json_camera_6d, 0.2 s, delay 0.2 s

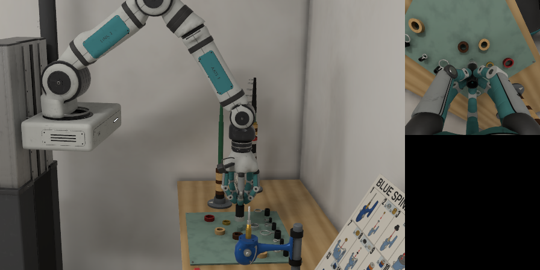R 111 188 1606, -1 97 25, 4 -25 97, 17, tips 0 -17 146, 15 -5 146, 10 13 146, -10 13 146, -16 -5 146. Camera 681, 1 -97 -25
{"arm": {"position": [0.111, 0.188, 1.606], "rotation": [-0.999, -0.021, 0.040, 0.044, -0.250, 0.967], "gripper": 0.017, "thumb": [0.000, -0.017, 0.146], "index": [0.015, -0.005, 0.146], "middle": [0.010, 0.013, 0.146], "ring": [-0.010, 0.013, 0.146], "little": [-0.016, -0.005, 0.146]}}

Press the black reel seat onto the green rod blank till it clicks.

{"arm": {"position": [0.113, 0.100, 1.584], "rotation": [-0.999, -0.022, 0.039, 0.044, -0.250, 0.967], "gripper": 0.003, "thumb": [0.000, -0.011, 0.143], "index": [0.007, -0.002, 0.142], "middle": [0.005, 0.007, 0.143], "ring": [-0.004, 0.006, 0.141], "little": [-0.007, -0.003, 0.142]}}
